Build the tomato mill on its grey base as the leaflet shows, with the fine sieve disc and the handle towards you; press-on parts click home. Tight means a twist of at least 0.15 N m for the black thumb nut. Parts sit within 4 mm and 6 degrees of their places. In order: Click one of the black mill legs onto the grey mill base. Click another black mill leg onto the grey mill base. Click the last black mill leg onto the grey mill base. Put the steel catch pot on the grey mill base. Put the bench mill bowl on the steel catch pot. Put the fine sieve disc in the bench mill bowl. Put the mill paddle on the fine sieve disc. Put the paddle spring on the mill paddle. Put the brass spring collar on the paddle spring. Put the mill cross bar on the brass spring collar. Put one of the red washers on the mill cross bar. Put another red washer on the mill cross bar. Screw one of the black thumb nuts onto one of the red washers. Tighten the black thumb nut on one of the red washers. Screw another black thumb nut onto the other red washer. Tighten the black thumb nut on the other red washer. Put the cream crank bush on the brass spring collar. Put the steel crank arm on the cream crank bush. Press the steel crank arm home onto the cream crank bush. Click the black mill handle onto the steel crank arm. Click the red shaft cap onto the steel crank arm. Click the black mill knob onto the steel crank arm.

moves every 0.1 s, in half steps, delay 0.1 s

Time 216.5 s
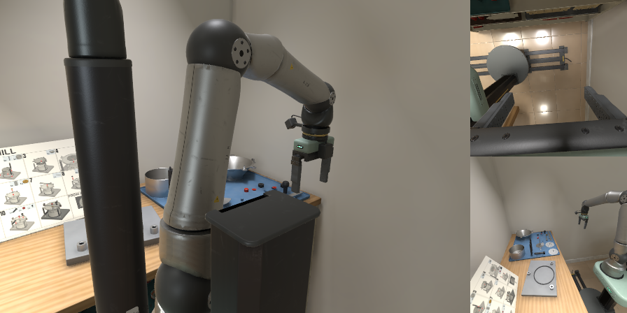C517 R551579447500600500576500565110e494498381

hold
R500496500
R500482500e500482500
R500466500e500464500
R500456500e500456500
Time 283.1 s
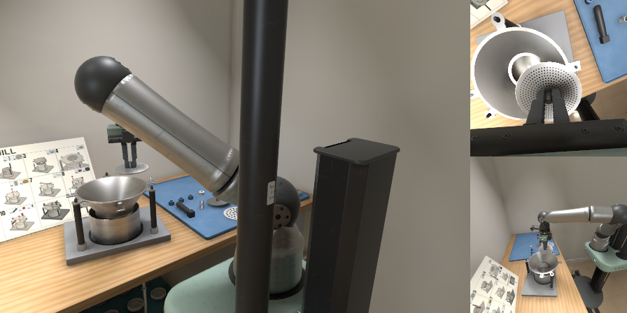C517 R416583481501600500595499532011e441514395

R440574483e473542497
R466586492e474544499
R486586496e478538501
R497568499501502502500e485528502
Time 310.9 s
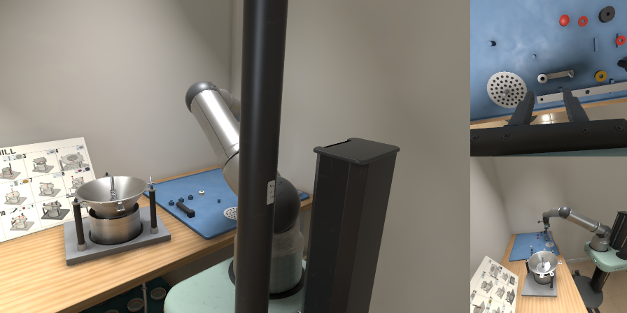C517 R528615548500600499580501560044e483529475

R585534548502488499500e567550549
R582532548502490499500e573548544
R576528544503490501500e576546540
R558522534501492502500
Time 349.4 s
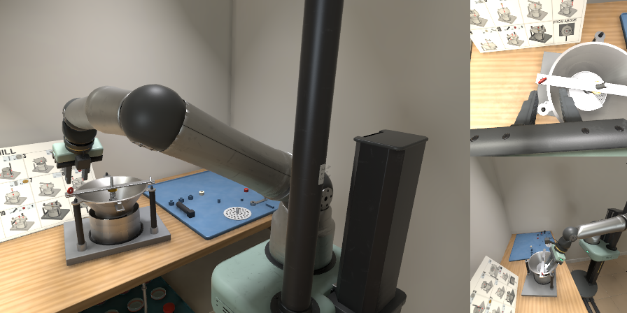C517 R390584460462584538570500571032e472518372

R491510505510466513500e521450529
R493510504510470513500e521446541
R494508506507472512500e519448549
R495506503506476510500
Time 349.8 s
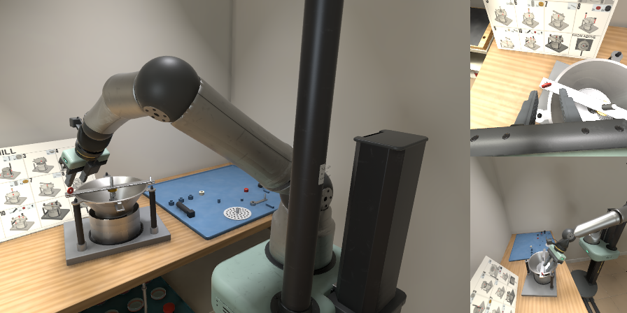C517 R388586461445577532551500586032e476507381

R497506502505480509500
R497506502505482509500
R497506502504482507500
R498504501502488503500
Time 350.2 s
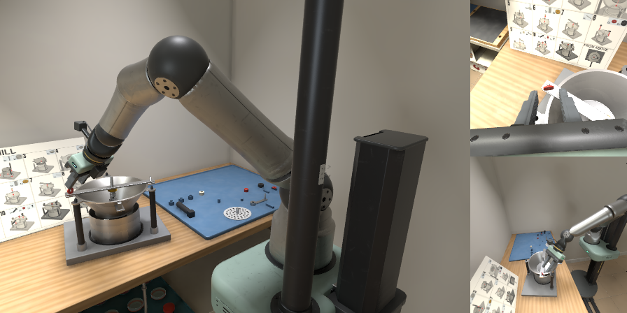C517 R387588462435572526537500593032e478503387

hold
R500500500
hold
R498502501
R490510503
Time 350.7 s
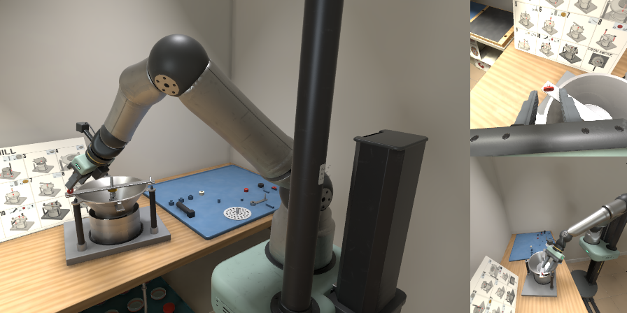C517 R387588462434571524534500594032e477503387

R482518505
R481520506
R484516504499500503500
R487514505
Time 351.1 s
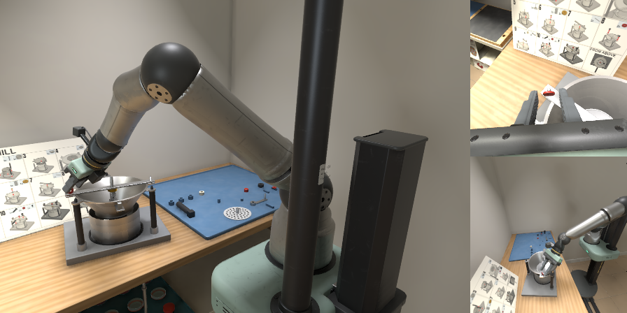C517 R383592463434571524534500594032e473507388

R489510504
R494506501
hold
R500500500
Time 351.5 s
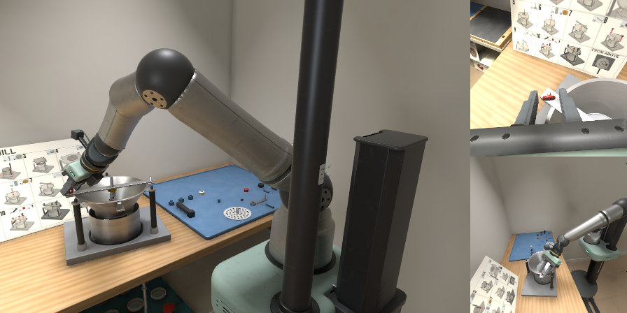C517 R382594464433570524534500594032e472509389

R500500500500500500497
hold
R500500500500500500497
hold
R500500500500500500497
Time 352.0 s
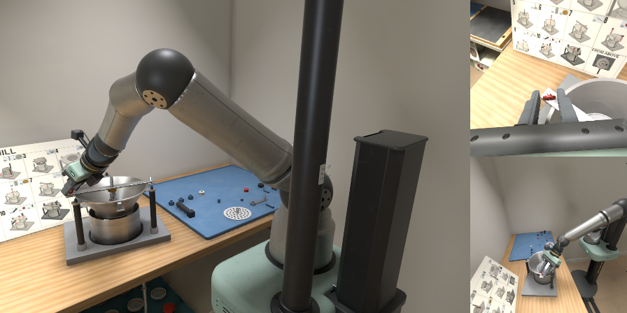C517 R381594464433570524534500594026e472509389

hold
R500500500500500500497
hold
R500500500500500500497
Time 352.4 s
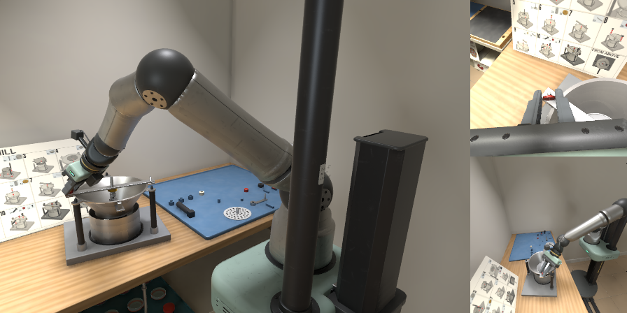C517 R381594464433570524534500594020e472509389

hold
R500500500500500500497
hold
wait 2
R502492499
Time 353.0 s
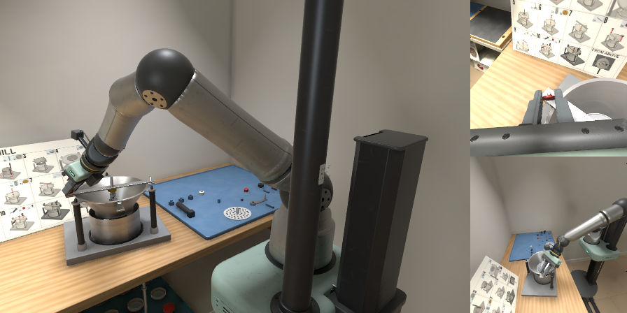C517 R381594464433570524534500594018e471509389

R503484498
R506474499500496496500
R505468497498492492500
R505464493496484489500
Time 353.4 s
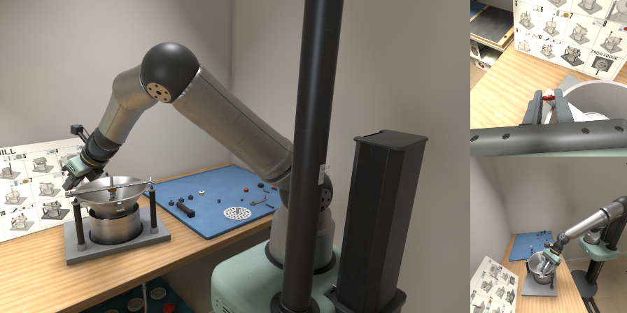C517 R383588463435573521531500595018e474505390

R506462490495476482500
R508470493496472477500e495498516
R506480494496472477500
R505488493498472476500
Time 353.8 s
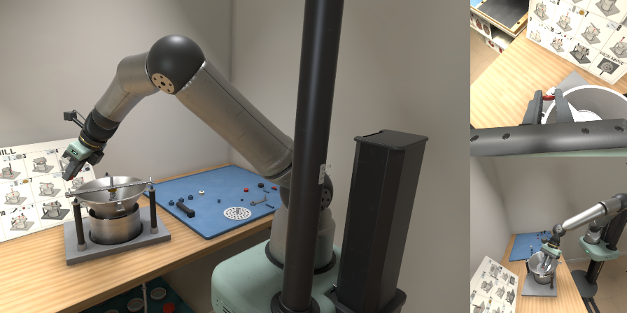C517 R384582461444583506511500599018e474503394

R504492495498472476500
R502494496500472475500
R502496496502472476500
R504500495502472476500
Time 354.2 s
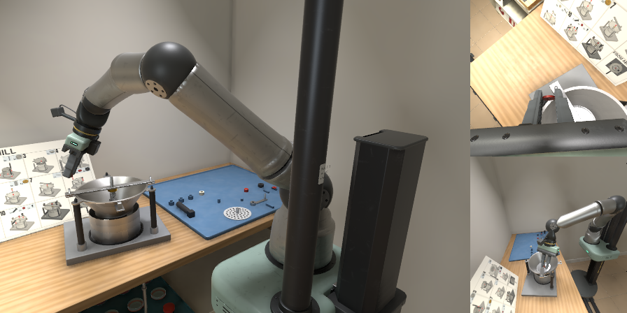C517 R385580460461592496489499599018e470506400

R502500496502472476500e474528519
R502502499505472476500
R501502497506470478500
R502502499508470477500
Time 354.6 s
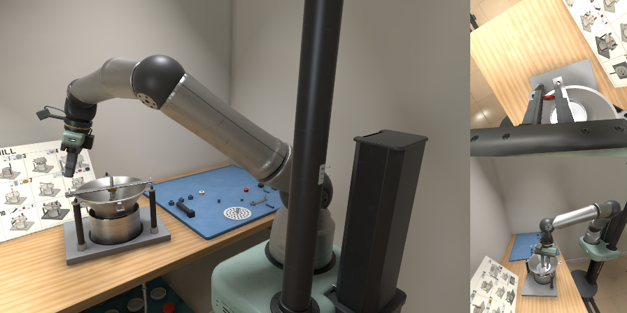C517 R385580459479598493467500594018e465512404

R503504501509472479500
R502506499509472479500
R501504502511472480500
R499506503514472480500
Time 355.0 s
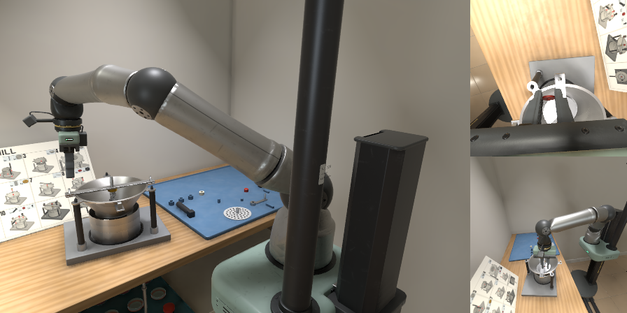C517 R386581460497600498447500585018e460518407

R501506502514472480500
R500504504514472480500e485532497
R498506505515472482500
R498506504516472484500
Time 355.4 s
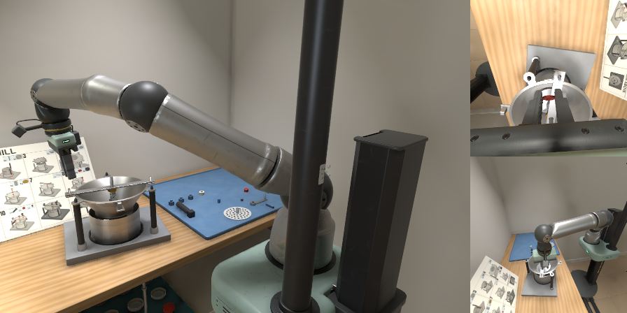C517 R386582461511599511430500571018e457525407

R498506504519472485500
R498506504519472485500
R498506504520472486500
R497506506521472488500
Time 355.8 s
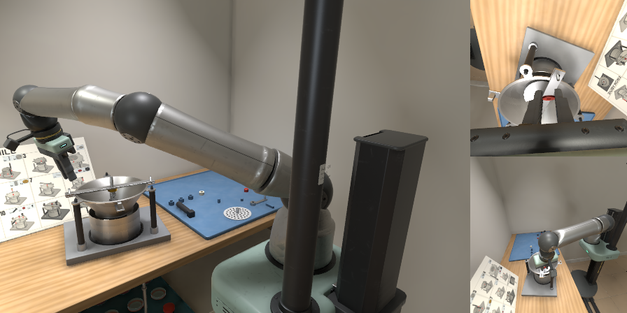C517 R385584462518594528416500554018e455529403

R494506506521472488500
R494506506522472490500e498520460
R494508506523472492500e501518453
R493508504523472492500
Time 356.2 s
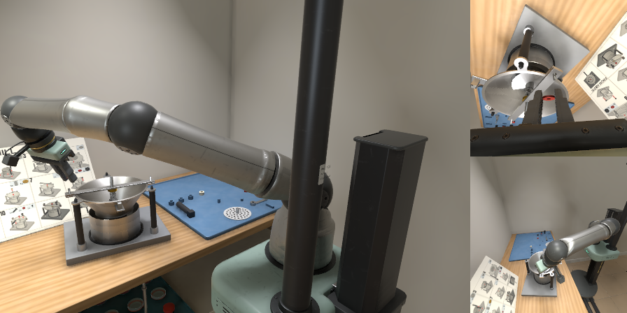C517 R384585463517586547406500534018e455533395

R492508507524472493500
R491512505525472495500
R492514502523474496500
R495518503517480497500
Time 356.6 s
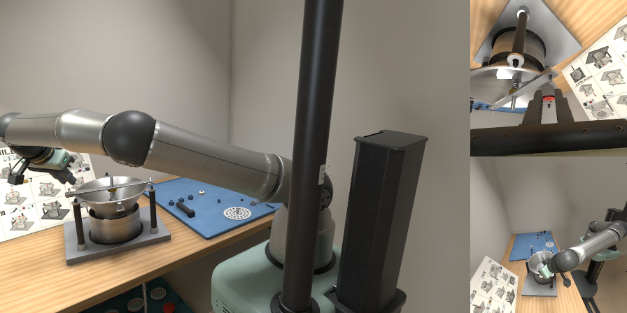C517 R382588464509576565401500513018e457535385

R497518502511488499500
R497512499504494500500
R498504501
hold
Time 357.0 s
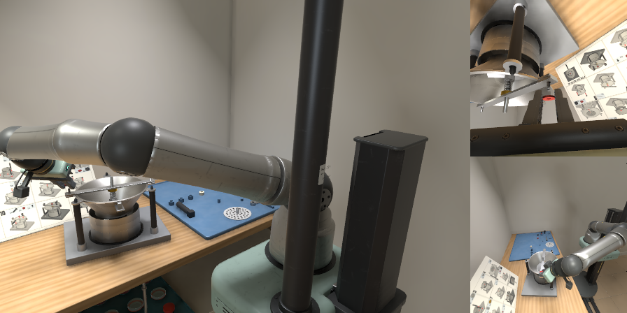C517 R382590464505573569400500507018e458536382

hold
R501504497
R501506497
R499508498
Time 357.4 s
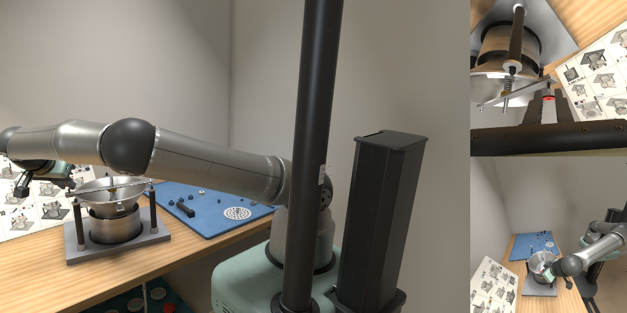C517 R382591464505573569400500507018e458537381

R500510500
hold
R500502500
hold
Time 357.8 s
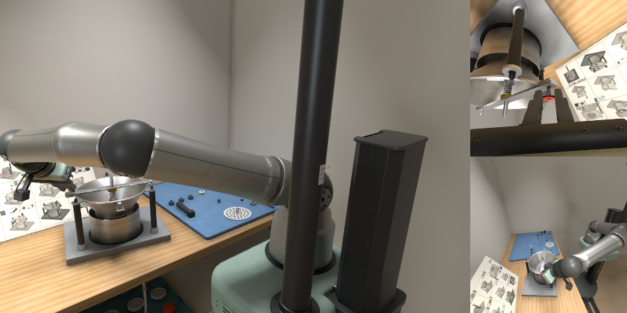C517 R382592464505573569400500508018e457537381

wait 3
R498502501
R498504501
R500506500
R500508500
R500508500
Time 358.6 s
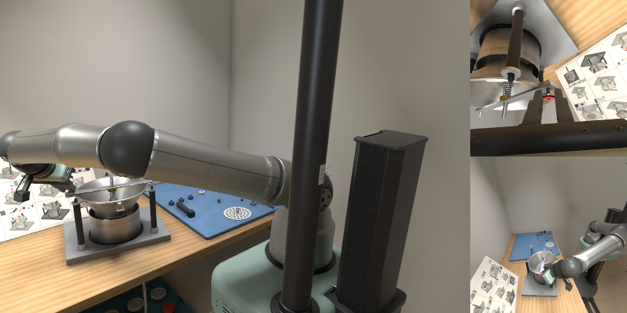C517 R381593464505573568400500508018e457538381

hold
hold
R500500500500500500514
hold
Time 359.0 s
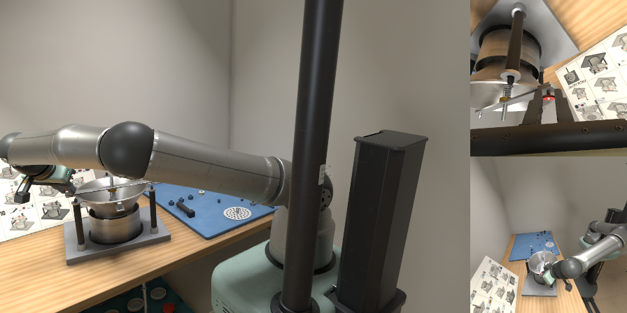C517 R381594464505573569400500508032e457538381

hold
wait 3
R503482485500502500500e506496490
R508464470498504501500e511488482
R527450471496510500500
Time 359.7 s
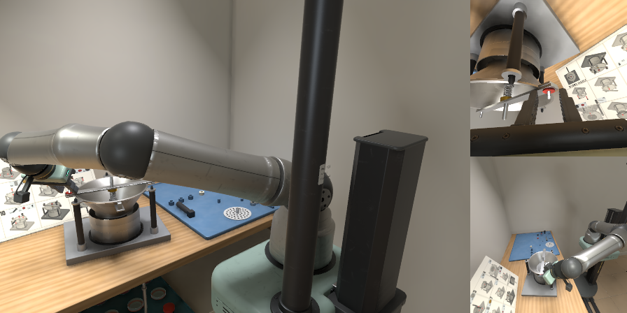C517 R382591462506573568400500509032e458537379

R549448486494520501500
R570458511492528502500
R585472532489534501500
R592486549488536502500e511468515
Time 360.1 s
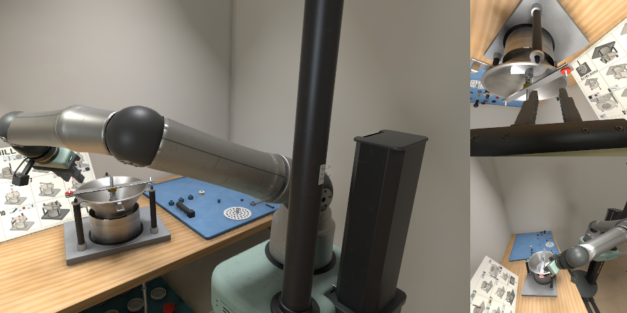C517 R394581461516577562403499525032e463527379

R593496555489534504500e505474518
R588502558490534503500e503474526
R586506562490534503500e499476535
R585508565491532505500e498480538
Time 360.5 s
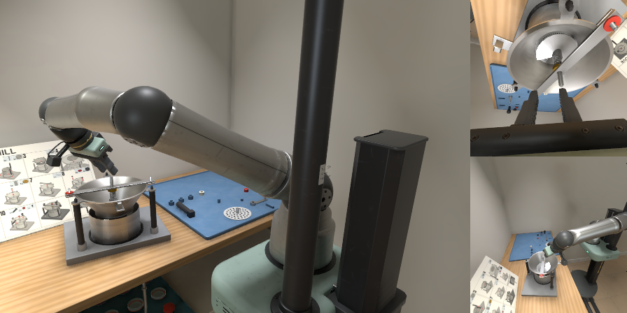C517 R415581474528582550413500550032e464521384

R584508563491532505500e498482540
R584510563492532507500e496482546
R583512566492532507500e495484549
R582510564492532507500e494488554
